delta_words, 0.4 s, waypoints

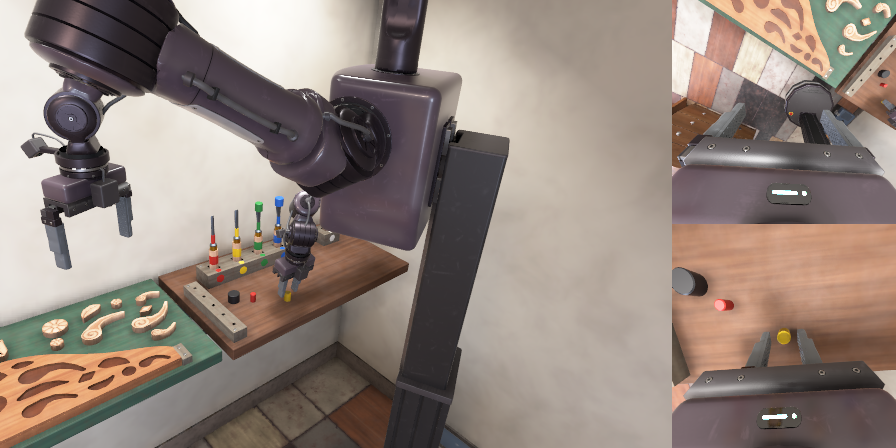R -70 729 1072, -15 97 16, 72 0 70, 38. L -350 365 623, 0 100 0, 36 0 93, 110. Base. Camera 765, 4 43 90, 100 -9 0

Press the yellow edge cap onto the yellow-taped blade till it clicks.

R right 1 down 18 tipaway 0 L right 1 away 1 tipaway 0 B500500500
